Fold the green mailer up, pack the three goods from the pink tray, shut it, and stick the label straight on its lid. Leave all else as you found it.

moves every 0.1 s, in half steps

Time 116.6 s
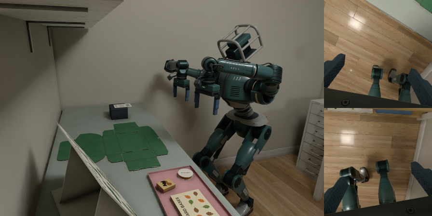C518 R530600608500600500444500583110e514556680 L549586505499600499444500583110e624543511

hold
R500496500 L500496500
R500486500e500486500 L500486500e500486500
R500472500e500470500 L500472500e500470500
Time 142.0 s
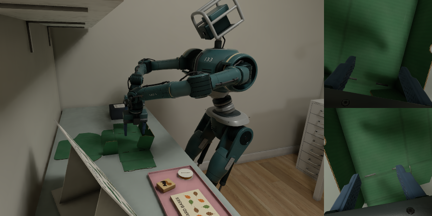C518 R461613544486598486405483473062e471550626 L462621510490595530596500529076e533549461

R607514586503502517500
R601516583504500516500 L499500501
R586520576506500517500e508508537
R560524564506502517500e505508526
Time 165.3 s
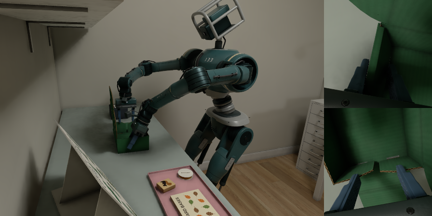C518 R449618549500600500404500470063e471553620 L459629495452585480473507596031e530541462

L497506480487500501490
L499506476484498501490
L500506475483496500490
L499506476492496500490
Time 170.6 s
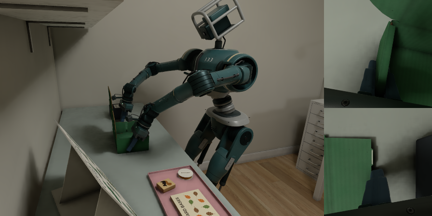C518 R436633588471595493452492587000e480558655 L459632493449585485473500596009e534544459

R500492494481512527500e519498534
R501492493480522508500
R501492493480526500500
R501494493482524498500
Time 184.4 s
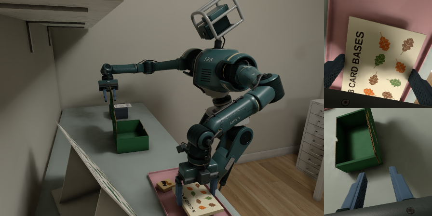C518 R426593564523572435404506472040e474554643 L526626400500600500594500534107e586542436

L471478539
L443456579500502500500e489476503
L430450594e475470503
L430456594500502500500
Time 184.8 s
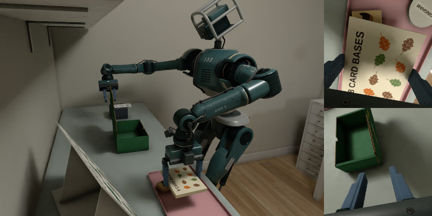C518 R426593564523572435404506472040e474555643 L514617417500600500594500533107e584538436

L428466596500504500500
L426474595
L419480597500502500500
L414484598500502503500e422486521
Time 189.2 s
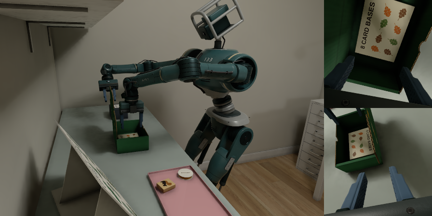C518 R426593564523572435404506472040e474555643 L462610507498600500594502533080e524533472

L541496373500492497500e562494420
L542496363500492497500e564496426
L542498366501492496500e568500433
L544500376503488497500e563500444
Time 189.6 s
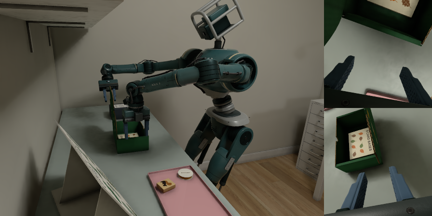C518 R426593564523572435404506472040e474554643 L472610477500600500592500540080e538532455

L546502393501476499500
L555502410499462499500
L574506424499454499500
L594508433499452499500e591492456
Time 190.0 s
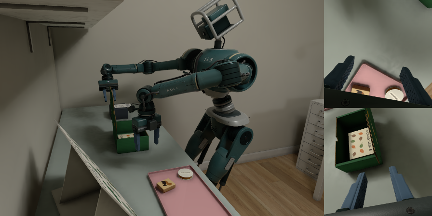C518 R426593564523572435404506472040e474554643 L486611458500600501576500565080e554533444

L614512444499450499500
L625514453500450500500
L636518462500450500500
L632518469499454499500
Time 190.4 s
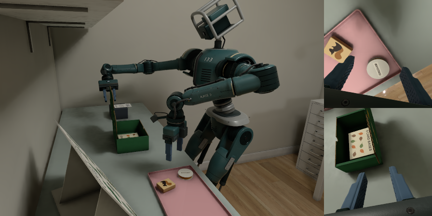C518 R426593564523572435404506472040e474554643 L515614448499600500547500588080e582534436

L582512484500472497500
L527504496
hold
hold
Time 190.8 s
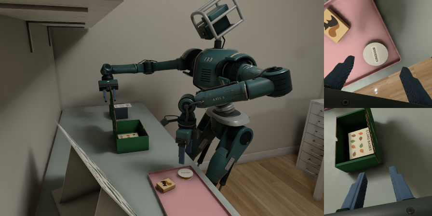C518 R426593564523572435404506472040e474554643 L521615447500600500539500592080e593537436

hold
hold
L501534496500488500500
L501568493500476500494
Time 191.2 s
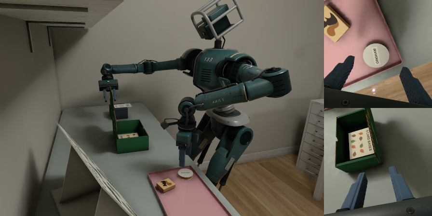C518 R426593564523572435404506472040e474554643 L522620446501600500534499594080e592537436

L500574494500476500500
L500562497500482500500
L501550499499490501500e487520498
Re499502499 L500538500e494524500
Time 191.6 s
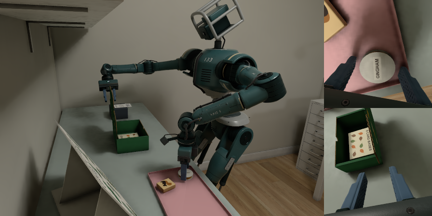C518 R426593564523572435404506472040e474555643 L522633446500600500523500597074e587541435

L500520500
hold
hold
L500502500501500499481
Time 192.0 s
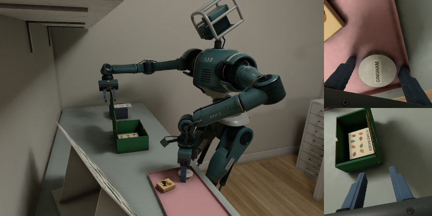C518 R426593564523572435404506472040e474555643 L522634445500600500523500597074e587543436

hold
L501502501
hold
hold
hold
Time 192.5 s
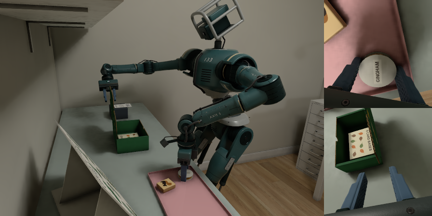C518 R426593564523572435404506472040e474555643 L522634445500600500523500597059e587543436

L500496503
L501470504
L500446500
L500460500
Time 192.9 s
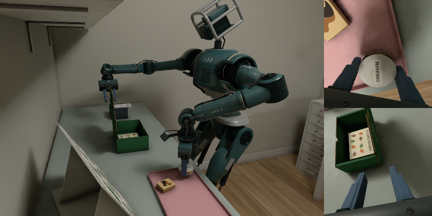C518 R426593564523572435404506472040e474555643 L522627445500600500523500597059e590542435

L500486500
hold
hold
L459468518500488500500
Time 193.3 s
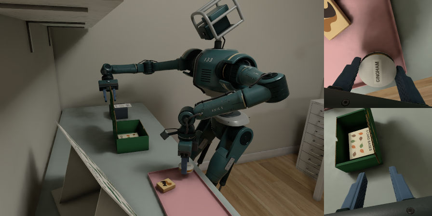C518 R426593564523572435404506472040e474555643 L521626446501600501521499598059e590541435

L416440537500474500500
L395440547499468499500
L391454546499466501500
L378464544499466504500e385482531
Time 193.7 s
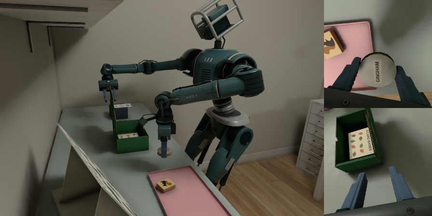C518 R426593564523572435404506472040e474555643 L497614456500600500497500600059e571538438

L368474545499466504500e377484546
L379482554499464504500e392494550
L403488564500466506500e413498549
L434494581499480504500e430496546
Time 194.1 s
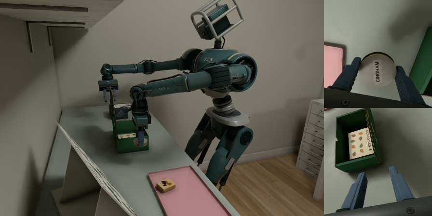C518 R426593564523572435404506472040e474555643 L473610469497600499472500596059e547536448

L458500597e442500543
L466502609e444500546
L465500616e440500556
L462500618e440500565
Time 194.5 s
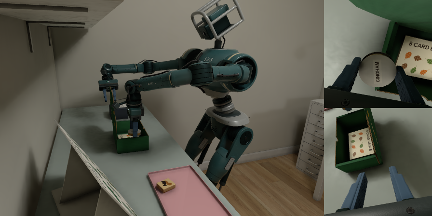C518 R426593564523572435404506472040e474554643 L465610494497600499471500596059e533535459

L464502617
L468502610
L469502603
L471506590
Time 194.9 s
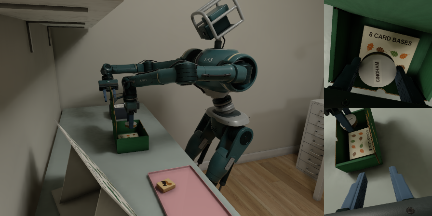C518 R426593564523572435404506472040e474555643 L458611518497600499471500596059e521537475

L474514576500500500500e467510569
Re501498501 L478536555501500499500
L481556535503500497500
L490570515501500496500
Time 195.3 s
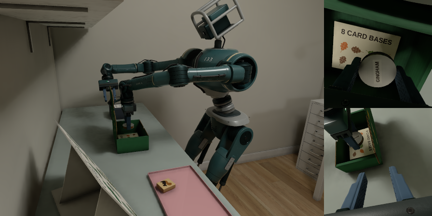C518 R426593564523572435404505472040e474554643 L454620529500600500471500596059e515542489

L496574504
L499554499500500500500
L501534499
L499520499
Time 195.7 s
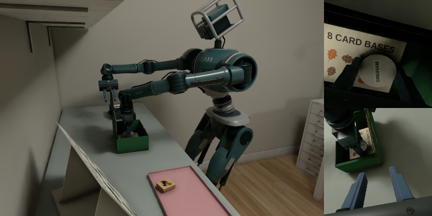C518 R426593564523572435404506472040e474554643 L453631529500600500471500596059e515551493

L500512500
L500504500
hold
L500502500
hold
L500502500500500500514
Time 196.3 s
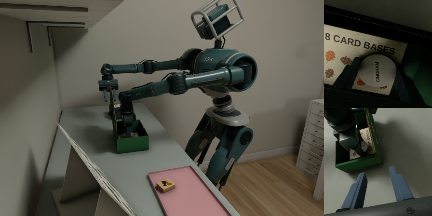C518 R426593564523572435404506472040e474554643 L453632529500600500471500596059e515552493

hold
hold
hold
L500496500
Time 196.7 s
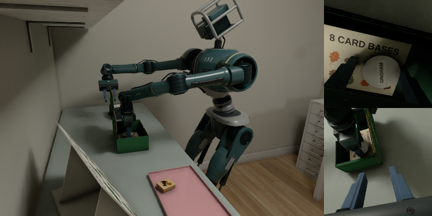C518 R426593564523572435404506472040e474554643 L453632529500600500471500596072e515552493

L500466500
L501430499500500500490
L511410492499500504500
Re500502500 L521412482497500506500e515434452
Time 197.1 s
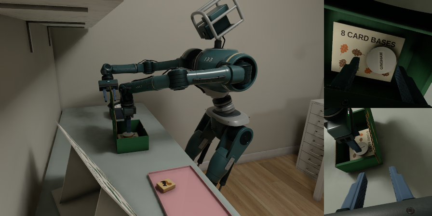C518 R426593564523572435404506472040e474554643 L454619528498600500471500596063e516544488

L524440459499498501500e522450448
L526474435e530474439
L531492408500496497500e540486427
L535494387501496499500e552490416
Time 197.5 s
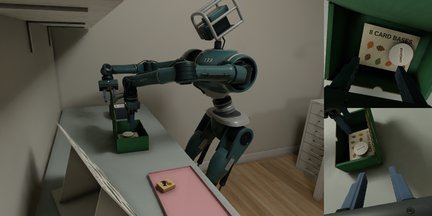C518 R426593564523572435404506472040e474555643 L460611514498600499470500595063e522536474

L541496370503498497500e560494413
L544498362501498496500e566498419
L545498360500496497500e569498427
L545500363500496497500e570498437
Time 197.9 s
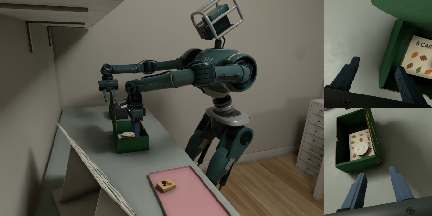C518 R426593564523572435404506472040e474554643 L469610484499600500467500595063e537535456

L544500373500492497500
L545502383501486499500
L552506390500484500500
L560510393500482500500e570502462
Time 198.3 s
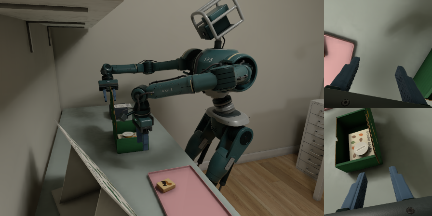C518 R426593564523572435404506472040e474555643 L480610457500600501459499591063e552537445

L566512396500480500500e571502467
L572514396499480499500e572508471
L577518399499480499500e574510475
L574518407500480500500e568508481
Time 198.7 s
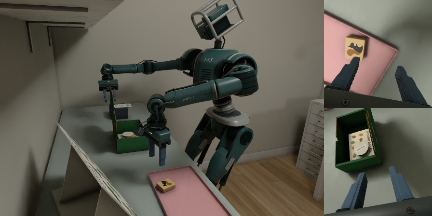C518 R426593564523572435404506472040e474555643 L496613434500600501446500584063e569538438

L546512444500488500500
L516504482
hold
hold
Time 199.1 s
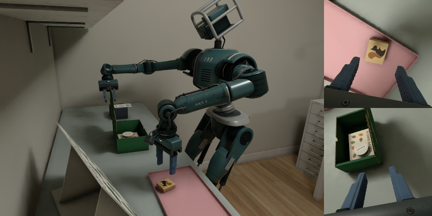C518 R426593564523572435404506472040e474554643 L502615427500600501441500581063e574539437

hold
hold
L497534494
L497568489500502500493
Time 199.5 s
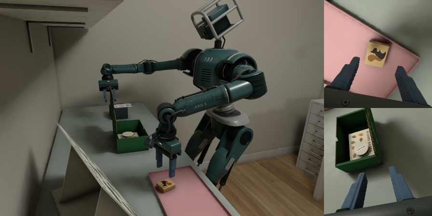C518 R426593564523572435404506472040e474554643 L502620426500600500442500581063e573540437

L500574492
L500562497500502500500
L500548500
L499536501
